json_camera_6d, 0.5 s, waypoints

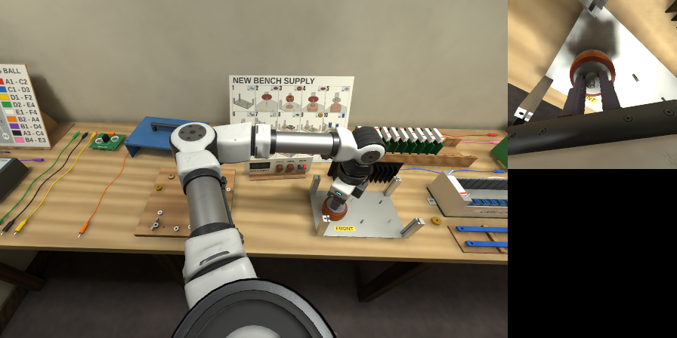R 243 98 647, 0 67 75, 66 -56 50, 21. Base. Head 0 48. Camera 609, 0 -67 -74
{"arm": {"position": [0.243, 0.098, 0.647], "rotation": [-0.750, -0.492, 0.442, 0.661, -0.561, 0.498], "gripper": 0.021}, "base": [0.000, 0.000, 0.000], "head": [-0.001, 0.839]}

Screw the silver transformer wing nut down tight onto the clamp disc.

{"arm": {"position": [0.243, 0.093, 0.641], "rotation": [-0.751, -0.492, 0.441, 0.661, -0.561, 0.498], "gripper": 0.036}, "base": [0.000, 0.000, 0.000], "head": [-0.001, 0.839]}
